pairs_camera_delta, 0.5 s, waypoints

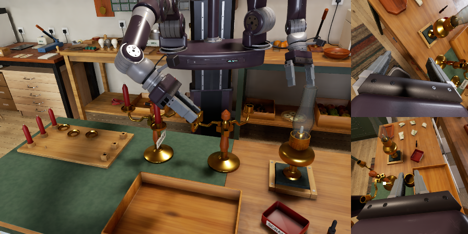R 47 -9 701, 76 64 11, -27 46 -84, 26. L 480 -128 985, 6 100 -7, -91 2 -42, 94. Base. Camera 633, -5 -87 -49

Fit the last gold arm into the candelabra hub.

R: position x=+113 y=+25 z=+24 rotation rx=-1.0 ry=-16.1 rz=-9.3 grip=-10 | L: position x=+1 y=+1 z=+0 | base forward=+0 left=+0 turn_left=+0.0
